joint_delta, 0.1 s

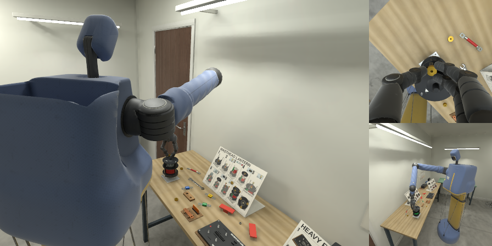R joints 104 17 -132 96 -51 9 -108, 783 -77 1028, 0 0 -100, 9 -100 0, 14, tips 0 -19 176, 15 18 178, -15 17 178. Torso joints 936. Base. Camera -627 -501 1780, 92 21 -32, 23 -97 3

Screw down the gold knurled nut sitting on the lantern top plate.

R473520548495454480746486t500509497i500494498m500494498 B500500500
